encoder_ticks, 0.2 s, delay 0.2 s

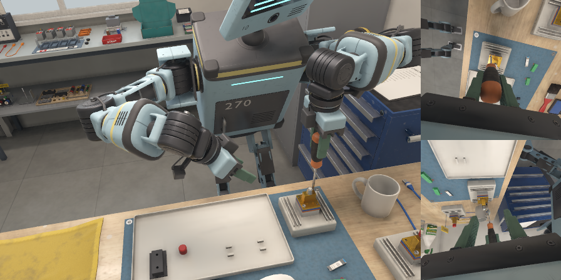R joints 125 45 -83 88 -49 82 -58, 516 -147 226, -15 64 -75, -97 -23 0, 50. L joints 140 15 -91 83 -69 98 -24, 500 44 236, 1 2 -100, 100 -4 1, 29. Torso joints 412. Base. Camera 1041 -293 740, -78 11 -61, 20 98 -7
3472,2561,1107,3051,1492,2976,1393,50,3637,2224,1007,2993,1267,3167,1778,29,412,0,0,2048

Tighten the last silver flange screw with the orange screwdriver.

3473,2561,1107,3051,1492,2977,1394,50,3592,2229,1073,3000,1226,3206,1168,1,411,0,0,2048
